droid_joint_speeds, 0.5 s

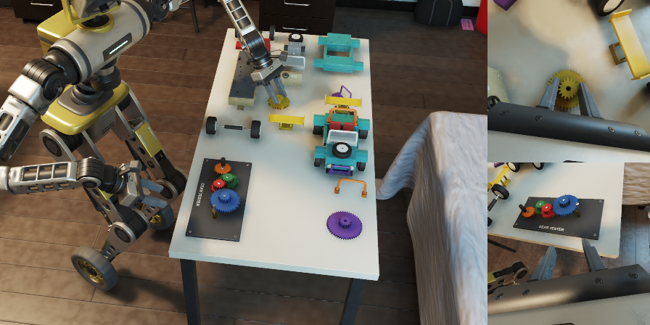R joints -6 65 -4 127 -102 48 -18, 408 -224 862, 51 57 -64, 74 -67 0, 47. L joints 17 88 -44 115 -125 37 36, 425 399 786, 55 -6 -83, -10 -99 0, 34. Torso joints 345. Base. Camera 1137 -971 2031, -37 60 -71, 84 54 1

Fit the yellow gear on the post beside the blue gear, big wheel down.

[0.00, 0.00, 0.00, 0.00, 0.00, 0.00, 0.00, 0.57, 0.17, 0.14, 0.19, 0.19, 0.43, 0.23, -0.30, 0.80, 0.000, 0.000, 0.000, 0.000]
